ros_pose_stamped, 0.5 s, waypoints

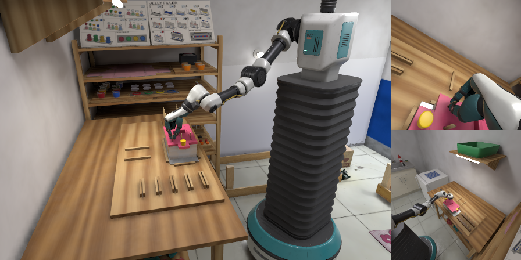R 705 -233 127, 15 2 -99, 83 -55 11, 0, tips 15 39 124, 17 52 126, 6 45 62, -10 43 56, -22 40 52. Base. Camera 1268 723 630, -54 -74 -39, -81 59 -2
pose: {position: {x: 0.7052, y: -0.2330, z: 0.1267}, orientation: {x: 0.877, y: 0.474, z: 0.071, w: 0.025}}
gripper: {position: 0.0000}
thumb: {thumb_x: 0.0150, thumb_y: 0.0394, thumb_z: 0.1240}
index: {index_x: 0.0174, index_y: 0.0517, index_z: 0.1257}
middle: {middle_x: 0.0063, middle_y: 0.0449, middle_z: 0.0625}
ring: {ring_x: -0.0100, ring_y: 0.0435, ring_z: 0.0558}
little: {little_x: -0.0216, little_y: 0.0403, little_z: 0.0521}
base: {forward: 0.0000, left: 0.0000, turn_left: 0.000}

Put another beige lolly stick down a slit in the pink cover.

pose: {position: {x: 0.7049, y: -0.2327, z: 0.1262}, orientation: {x: 0.877, y: 0.474, z: 0.070, w: 0.025}}
gripper: {position: 0.0105}
thumb: {thumb_x: 0.0148, thumb_y: 0.0289, thumb_z: 0.1245}
index: {index_x: 0.0152, index_y: 0.0648, index_z: 0.1252}
middle: {middle_x: 0.0063, middle_y: 0.0444, middle_z: 0.0675}
ring: {ring_x: -0.0100, ring_y: 0.0421, ring_z: 0.0587}
little: {little_x: -0.0215, little_y: 0.0403, little_z: 0.0555}
base: {forward: -0.0002, left: -0.0001, turn_left: 0.000}
